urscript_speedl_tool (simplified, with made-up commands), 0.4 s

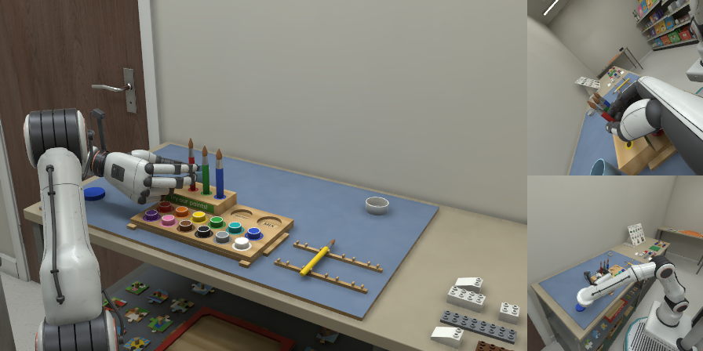R -179 564 1301, 89 21 40, 41 -1 -91, 8, tips 21 51 177, 33 81 178, 9 80 178, -14 61 79, -31 59 72. Base. Camera 677, 0 41 91, 100 -1 0

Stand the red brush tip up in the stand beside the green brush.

speedl(in_tool([-0.009, 0.000, 0.002, 0.00, 0.00, 0.00]), a=5)
rq_move(233)
set_thumb([0.005, -0.051, 0.015])
set_index([0.003, 0.023, 0.005])
set_middle([0.003, 0.033, 0.013])
set_ring([0.000, 0.000, 0.000])
set_little([0.000, 0.000, 0.000])
set_base([0.000, 0.000, 0.000])
